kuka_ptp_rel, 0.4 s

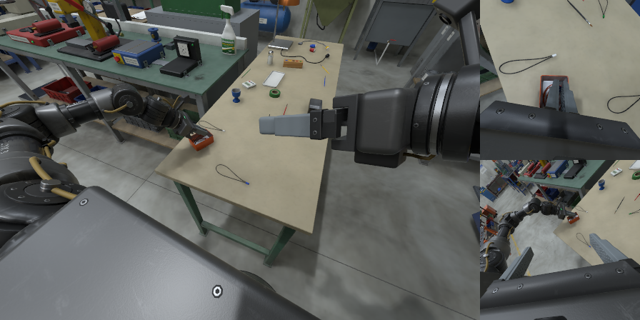R joints 118 21 -63 142 -61 -8 -3, 333 53 401, 28 81 -52, 83 -47 -29, 110. L joints 43 76 -49 109 -45 -5 -101, 541 424 64, 58 -37 -73, -54 -84 0, 6. Torso joints 687. Camera 118 35 558, 56 29 -77, 46 -89 0

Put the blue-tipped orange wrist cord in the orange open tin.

R: PTP_REL {A1 0.07, A2 -0.05, A3 0.00, A4 0.03, A5 -0.02, A6 -0.02, A7 0.10}
L: PTP_REL {A1 -3.51, A2 -0.04, A3 -1.19, A4 -1.27, A5 4.45, A6 -0.04, A7 -2.74}
L: GRIP(0.0)
